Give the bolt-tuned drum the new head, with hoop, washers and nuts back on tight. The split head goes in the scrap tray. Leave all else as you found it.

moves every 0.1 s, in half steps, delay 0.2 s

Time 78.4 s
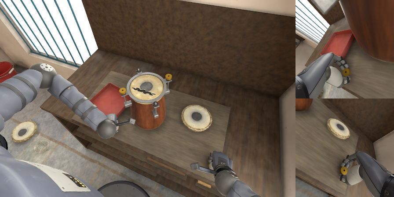C553 R565690299500600500540500592026t515526625i524566625m506568625r490543556l478542551e576593215 L453689347500600500528499404027t514475624i524434625m506433626r489457556l478458551e400604360

R486438524r500497504l501498505 L496436499500538500500m500497500r500501503l501502506e475442518
R475434543500502500500r500498504l500499504 L494432497500570500500r500499505e458416522
R468432552500504500500r500498504 L493430495500586500500r500501505l500500503e431414516
R468428552498506500500r500500502 L493428495498590502500r500501505l500500502e393438500
R470424550500508500500r500500502l501500502 L493426495500590500500r500500502e373452485
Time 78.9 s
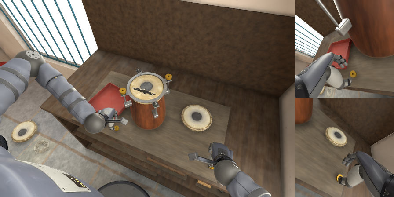C553 R561676305500600500541500591042t515519625i524575625m506575625r490540563l478539557e576589215 L452675347500600500492500400043t515482624i524424625m506424626r490459562l478461557e394592363

R471420546500510500500 L493426495500592500500r500500501e368448474
R471418546500512500500r500500502 L493424495500592500500e382444464
R473416546500514500500 L494422497498590500500l501500501
R475422547500514500500 L496426497498584500500
R475426547500516500500 L498428498498576500500
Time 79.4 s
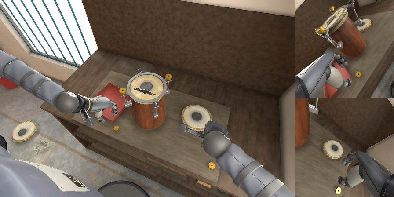C553 R553655318500600500549500587042t515518625i524575625m506576625r490540566l479539560e578590224 L450655346499600500421499439043t515482624i524424625m506424626r490460566l478461559e365576359

R475434545500516500500e502492569 L500434498498566500500
R476444541500516500500 L502440500498554498500e503416480
R478452539500514500500 L502446502500546500500e500446484
R476456539500514500500 L500450502500544500500e488486488
R470450552500520500500 L504440501500550500500e481518495
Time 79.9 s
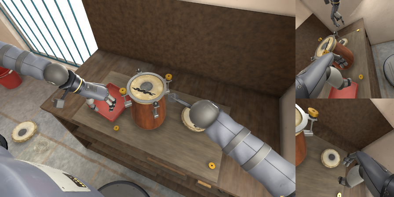C553 R546637329500600500561500579042t515518625i524575625m506576625r490540566l479539560e578589241 L450638345499600500400499496043t515482624i524424625m506424626r490460566l479461560e356553351

R456442574500528500500 L508420501498560500500e491526503
R445438595500534500500 L521414507498566500500e522514517
R437448606498536500500 L544428519498560500500e560496531
R435464609498538500500e417458643 L564458528498548500500
R435478609500540500500e407430629 L579490536500534500500
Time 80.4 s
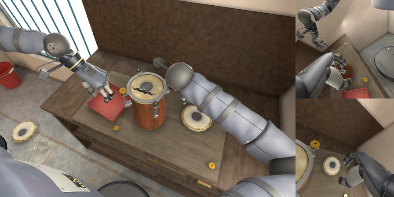C553 R535622348500600500578500562042t515518625i524575625m506576625r490540566l479539560e571587268 L453619346500600501411499545043t515482624i524424625m506424626r490460566l479461560e355554351

R443482596502536498500e411426604 L575510536500522500500
R454490574502528498500e422446571 L558514529500512500500e548506517
R471496546502518500500e447468542 L535508520500506500500e543512513
R487498518
hold
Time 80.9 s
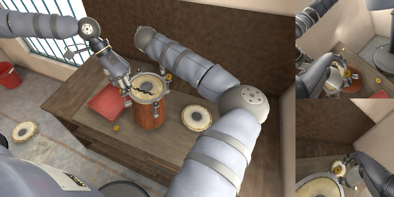C553 R521618372500600499594500535042t515518625i524575625m506576625r490540566l479539560e549573298 L471617355500600500424500564043t515482624i524424625m506424626r490460566l479461560e377554360

R502500498
L500500500
R500506500t500506500i500495500m500495500 L500508502t500495500i499505500m500506499
R500520500 L500522500
R502528500i500495500m500495500 L502530500t500495500i500505500m500506500
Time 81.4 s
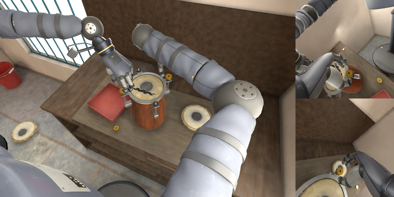C553 R520618373500600500594500534042t515519625i524575625m506575625r490540566l479539560e546571301 L472617356499600500424500565043t515482624i524424625m506424626r490460566l479461560e380555361

R502526500t500505500i500495500m500495500 L502526498t500496500i500505500m500505500
R502516500t500505500i500495500m500495500 L500518500500498498500t500496500i500505500m500505500
R500508500t500505500i500495500m500495500 Lt500496500i500505500m500505500
Rt500500499i500495500m500495500 L498502500t500496500i500505500m500505500
R500502500500496500500i500495500m500495500 L500500498500496500500t500496500i500505500m500505500
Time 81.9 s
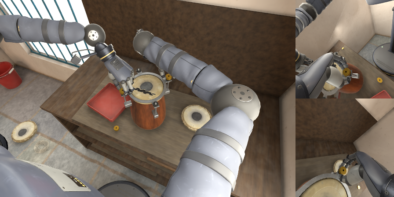C553 R520623373499600500594501534026t515526625i524566625m506567625r490540566l479539560e546574300 L472624356500600500423500564027t515475624i524433625m506434625r490460566l479461560e380558362

R500502500500490500500i499499500m500494500 L502500500500490500500t500496500i500501500m500499500
R500500500500482500500t501508499i499498499m500498499r500500499l500500499 L500500500500484500500t500497499i500502499m500502499
R498500500500472500500t501516497i499495498m500497498r500500497l500500497 L498500500500472500500t500490497i499505498m500504498r500500498l500500498e487478492
R498500500500454500500t501518496i499493498m500496497 L500500500500454500500t501484495i499508497m500508497r500500497
R500500498500442500500t501514497i499493498r500500497l501500497e540490466 L500498500502442500500t502483495i499509498m500508497l501500497
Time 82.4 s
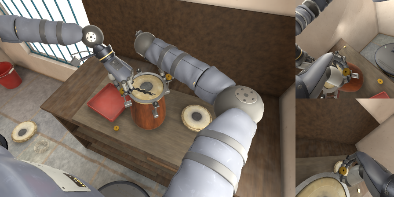C553 R520623373500600500590500543022t515527624i524563625m506562626r490540566l479539559e547574299 L472624356500600500418500557022t515473624i524436625m506436625r490460566l479461560e378558361

R500500500502438500500t501511497r500500497l501501497 L502498500500438500500t503484496m499509497r500500497
R500498500502438500500i499493498r500500497 L502498500500438500500r500500497l501499498e510418473
R500498500500440500500r500500497l500500498 L502500498500440500500t504484495l500500498
R500500500500450500500t500511497r500500497l500500498 L502500498500450500500t504483495m500507497r500500497l500500498
R500500500500462500500 L500500500500460500500
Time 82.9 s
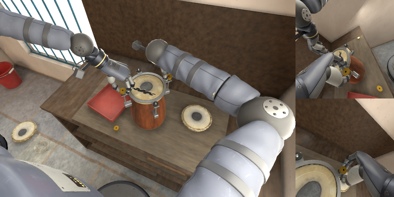C553 R520623373500600500561500579020t515528624i524564625m507563625r490540561l479540555e557573291 L472624356500600500401500513019t514472624i524437625m506438625r490460562l479460556e376544356

R500498500500468502500r500501498l500501498 L498500500500466500500r500499497l500499498e548434463
R500498500500468502500 L498500498500468502500e519476485
R500500500502468500500 L500500498498468500500
R498498500502468500500r499501499l500501499 L500500498498466500500i498508497r500499498l500499498e478538523
R498498500500456500500 L500500498500454500500e474558535
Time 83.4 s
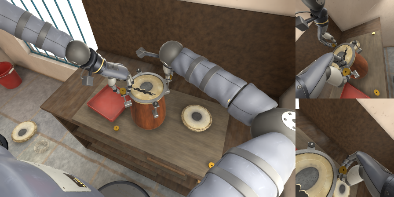C553 R520623373500600500525500597020t515528624i524564625m507563625r491540558l479541552e562574285 L472624356499600501403499474019t514472624i524437626m506438625r490459558l478459553e387525348

R500500500498434500500r500501499e513494482 L500500498500432500500e490564537
R500500498500420500500i499494498r500502499 L500498500500416500500r499498499
R500498498502416500500 L502498500500412500500
R500498498502414500500t501513497i499493498 L502498498500414500500
R500500498500412500500t501515496i499492498m499494498 L502498498500412500500e585490497
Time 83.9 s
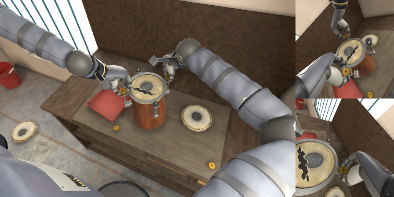C553 R520623373500600499471501596020t514528624i524563625m507563625r490542556l478542551e566575280 L472624356500600500432499427019t515471624i524437625m506438625r490458556l478458551e385536355

R500500498500410500500t501516495i499491497m499493497e472516538 L502498500500410500500
R500498498500406500500 L502498500500406502500
R500498498500400500500 L502498500500400502500e591504490
R498500500500400500500t501510498i498492498m500495498 L502498500500400502500e577528500
R498500500500410500500 L502498498500410502500
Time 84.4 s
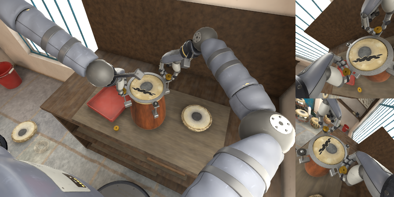C553 R520623373500600500410500544019t514530624i524564625m506563625r490543556l478542551e560580287 L472624356500600499507499400019t515472624i524437625m506438625r490457556l478458551e405535354

R500498498500432500500t502512497m500494498 L500498498500430500500t506483495
R500498498500464500500t502515496i499492498 L500498498500462500500
Rt502517495i499492497m500494498
Rt501517495
L502498500
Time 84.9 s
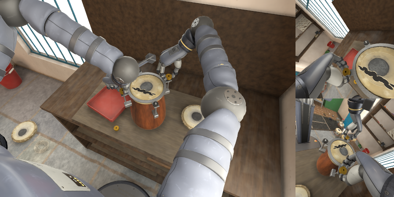C553 R520623373499600500401499486020t514528624i523563625m506562625r490543556l478542551e542579303 L472624356500600500561500421019t515472624i524437625m506438625r490457556l478458551e419539354

R502500498500502498500t501510498i499495499m500497499 Lt503490498i499505499m500504499
R502500498500504498500t501502500i500499500m500499500 L502498500498502500500t500498500i500501500m500501500
R502500498500510498500t500499500i500501500m500501500 L502498500498508500500t500501500i500499500m500499500
R502500498500518498500t501498500i500503500m500503500 L502500500498516502500t500502500i500497500m500497500
R502500498500528500500t501498500 L502500498498528502500
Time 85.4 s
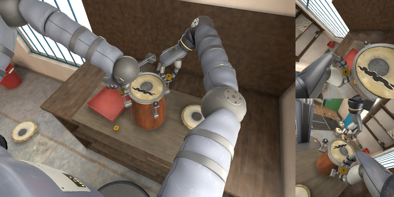C553 R520623373500600500401500488021t514527625i524563625m506563625r490543556l478542551e542579303 L472623356500600500560500420021t515473624i524436626m506438625r490457556l478458551e419540354

R502500498500546500500e553504460 L500500498500546500500
R502500500500566500500 L498500498500566500500
R502500500500588500500t500501500 L498500498500586500500
R500500500500598500500e568490427 L498498500500596500500e417496512
R500500498502596500500 L498498500500594500500
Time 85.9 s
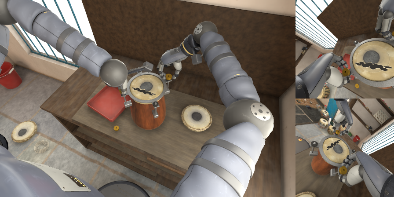C553 R520623373500600499404500529027t514525625i523566625m506566626r490543556l478542551e553580294 L472624356500600500522500402025t515474624i524433625m506434625r490457556l478458551e412539355

R500498500502588500500 L498500500500588500500e412506507
R498500500502584500500m500501500r500500501l500500501 L498500500500584500500m500499500r500501501l500501501
R500500500500584500500 L500500500500582500500
R500498500500582502500 L500500500500580500500e428512497
R500498500500578502500e495484505 L500500502500576498500m500499500r500501504l500500502
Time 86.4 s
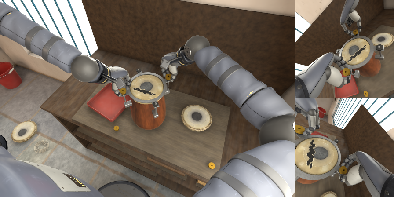C553 R520623373501600500457500590026t514526625i523567625m506567626r490543557l478542552e565574281 L472623355499600500443500418026t515474624i524433625m506434625r490458556l478459552e390539357

R500500500500570500500 L500500502498570500500t500499500e464484486
R500500502500566500500r500499502l500500501 L500500500498566500500l501501505
R500498502500564500500 L502498500500562500500r500500502
R500502500500558500500i500501500l501497503 L500500500500556500500r500500502e485516504
R500500500500554500500r500500502l501498504 L500500500500554498500r500500502l501501503e475552516
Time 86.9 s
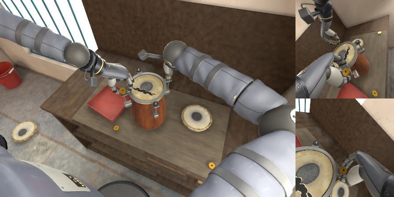C553 R520623373500600500521500598026t514526625i523567625m506567626r490542558l478542553e563569283 L472624355499600500405499470026t515474624i524433626m506433625r490459561l478460556e378539355

R500500500500552500500l501498503 L500500500500554498500r500500502l500500502e472582524
R500498502500558500500r500500502 L500500502500558500500r500500502l500500501e482594526
R500500500498570500500r500500502l500500502 L500500500500570500500r500500502e496606526
R500500500498580500500 L500500500500582500500e514608524
R500500500500592500500t501501500r500500502 L498502500500594500500r500501501
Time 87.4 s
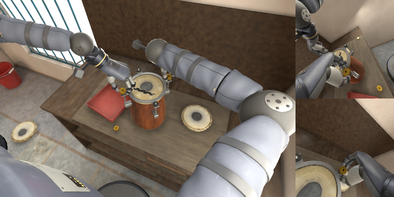C553 R520623373500600500568500573027t514526625i523567625m506567626r490542561l479539556e556568291 L472623356499600500402499521026t515474624i524433626m506433625r490459564l478461559e373553359

R500500502500602500500r500500502l500500501 L500500500500604500500
R498502500498598500500e419496554 L502500498500600498500r500500501l501500501
R498502498498586500500r500499501e422472545 L502500498500588500500r500500501
R500498498500558498500r500499501e445466526 L500500500502558500500
L500500498502524500500
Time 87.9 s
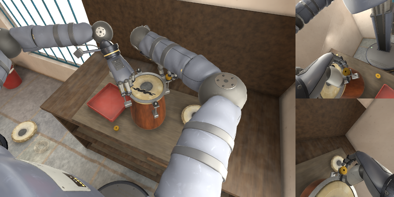C553 R520623373499600500600501498026t515526625i523567625m506567626r490542564l478539558e539570305 L472624356501600500452500588026t515474624i524433626m506433625r490460565l479461559e385571364

R500498498500504500500
Rr500500501 L500498500500500500500
hold
Rt500503500i500498500m501498500r500500501l501500501 L500500500t500498500i500502500m501502500
R500500500500498500500t500502500i500495500m501495500 L500500500500498500500t500495500i500506500m501505500
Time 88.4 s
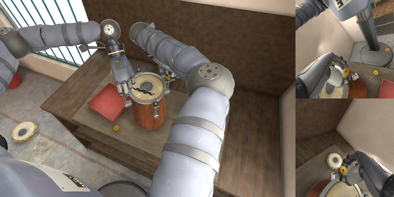C553 R520623373500600500598500480026t515526625i523567625m506567626r490541565l478539559e532565308 L472623356501600500468500595026t515474624i524433626m506433625r490460566l479461560e391572365

R500500500500496500500i500495500m500495500 L500500500500496500500t500495500
R500500500500488500500i500495500m500499500 L500500500500488500500t500499500i500501500m500501500
R500500500500480500500t500507498i500498499m500497498 L500500500500480500500t501492498i499503499m499503498r500500499l500500499
R500500500500464500500t501514496i499496498m500495497r500500498l500500498 L500500500500464500500t502485496i498506498m499506497r500500497l500500497
R500500500500446500500t501517495i499495498m499493497r500500497 L500500500500446500500t502482494i498509497m499508496
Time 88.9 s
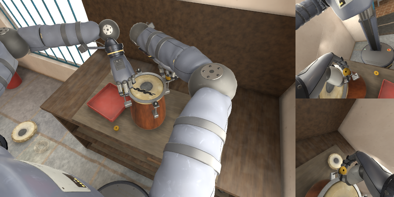C553 R520623373500600500599500486023t515526625i524563626m506564626r490541566l479539559e533565308 L472623356501600500463500593022t515473625i524436626m507435626r490460566l479461560e390572365

R502500500500424500500t500513496m499494498l501500497 L500500500502424500500r500500497
R502498500500404500500t500512497r500500497e570480450 L500500500502404500500t502483495i499510497m500509497r500500497l501499498e428472483
R502498498500404500500t499514497r500500497l501501498 L500498498500402500500l501499498e434456482
R500500498500414502500t500516496i499494498m500493498l500500498 L500498500498414498500r500500497l501499498e456446481
R502500500500420502500t499517495i499492498m500492497r500500497l500500498 L502500500498422498500t503483495r500500497l500500498
